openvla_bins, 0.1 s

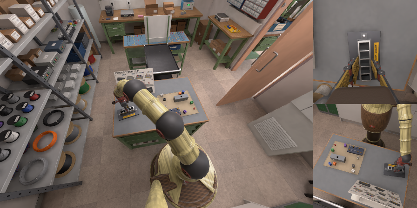R -307 56 1090, 1 54 84, 35 79 -50, 38. Base. Camera 1027, 1 -53 -85

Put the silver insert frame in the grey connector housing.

128 129 129 128 128 128 54 128 128 128
